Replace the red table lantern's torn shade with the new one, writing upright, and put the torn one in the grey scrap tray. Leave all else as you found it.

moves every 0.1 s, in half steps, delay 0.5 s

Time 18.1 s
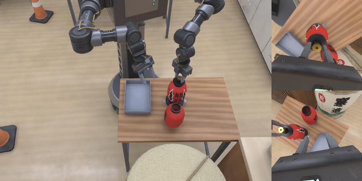C555 R513750439534587463425500434056e433682448 L558767456500600500550500413038e590670501

L500498500500626500500
L500500500500626500500e504500501
L500500500500628500500e502500501
L500500500500628500500e506506500
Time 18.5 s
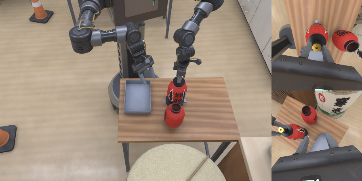C555 R513750439534586463425500434056e433682448 L558767456501600500479500402038e587666502

L502500501500628500500e504500501
L502500501500628500500e502500501
L500500500500628500500
L500498500500628500500e500500500
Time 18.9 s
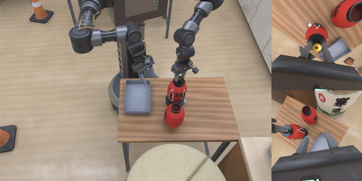C555 R513750439534586463425500434056e433682448 L558767456501600500414500449038e587665502

L500498500500620500500e502500501
L499500502502580501500
hold
hold
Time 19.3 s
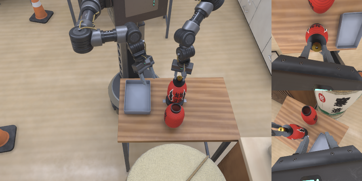C555 R513750439534587463425500434056e433682448 L558767456500600500408500540038e588666502

L498500499500500500462
hold
hold
hold
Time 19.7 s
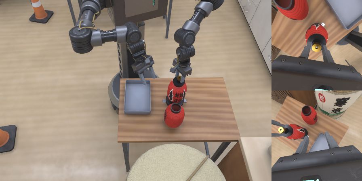C555 R513750439534586463425500434056e433682448 L558767456500600500452500588038e587666502

hold
hold
L500500500500492500500
L500500500500454500500
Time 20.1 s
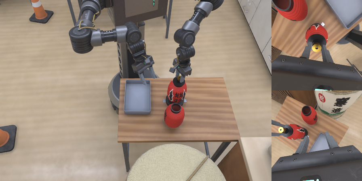C555 R513750439534586463425500434056e433682448 L558767456500600500453500588029e587666502

L500500500500410500500
L500500500500382500500
L499500502498372499500
L499500502498372499500
L499500502500372500500
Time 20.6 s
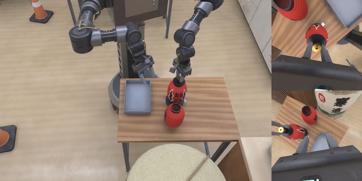C555 R513750439534586463425500434056e433682448 L558767456500600500450500586028e587666502

L499500502500372500500
L499500502500374500500e509522499
L499500502500372500500e503510499
L500500500500372500500e498500499
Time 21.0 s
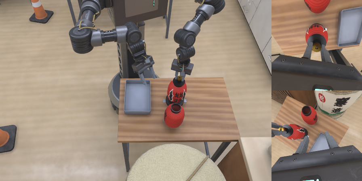C555 R514750439534587463425500433056e433682448 L558767456500600500404500529028e590670502

L500500500500372500500e500500500
L500500500500372500500e496498499
L500500500500374500500e500502500
L500500500500374500500e498500499
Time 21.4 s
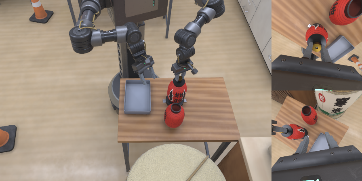C555 R513750439534587463425500434056e433682448 L558767456500600500414500449027e593676501

L500500500500374500500e502500501
L500500500500372500500e498498499
L500500500500372500500e498498499
L500500500500372500500e500500500
